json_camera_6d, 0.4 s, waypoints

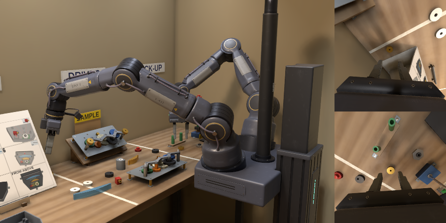R 65 119 1720, 0 98 20, 100 -2 7, 44. L -452 142 1367, -22 97 12, 33 19 -92, 44. Camera 524, 0 -98 -20
{"right": {"position": [0.065, 0.119, 1.720], "rotation": [-0.068, -0.199, 0.978, 0.998, -0.016, 0.066], "gripper": 0.044}, "left": {"position": [-0.452, 0.142, 1.367], "rotation": [0.918, 0.164, 0.362, 0.332, 0.185, -0.925], "gripper": 0.044}}

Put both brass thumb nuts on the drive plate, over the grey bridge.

{"right": {"position": [0.065, 0.118, 1.719], "rotation": [-0.069, -0.198, 0.978, 0.998, -0.015, 0.067], "gripper": 0.044}, "left": {"position": [-0.462, 0.184, 1.378], "rotation": [0.862, 0.159, 0.481, 0.454, 0.179, -0.873], "gripper": 0.044}}
